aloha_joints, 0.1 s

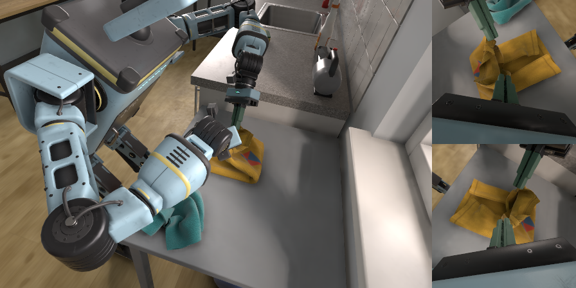R joints 112 50 -77 122 -79 58 -60, 438 -69 896, 0 67 -74, 78 46 42, 2. L joints 142 45 -111 123 -71 37 -58, 442 51 893, 5 -65 -76, -80 43 -42, 3. Torso joints 316. Base. Camera 564 -642 1437, -19 72 -67, 94 32 8
[2.471, 0.783, -1.940, 2.146, -1.245, 0.645, -1.015, 0.02, 1.955, 0.870, -1.339, 2.134, -1.374, 1.016, -1.054, 0.02, 0.316, 0.000, 0.000, 0.000]

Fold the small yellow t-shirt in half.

[2.478, 0.790, -1.975, 2.182, -1.244, 0.610, -1.057, 0.00, 1.930, 0.890, -1.345, 2.178, -1.394, 0.992, -1.079, 0.00, 0.315, 0.000, 0.000, 0.000]
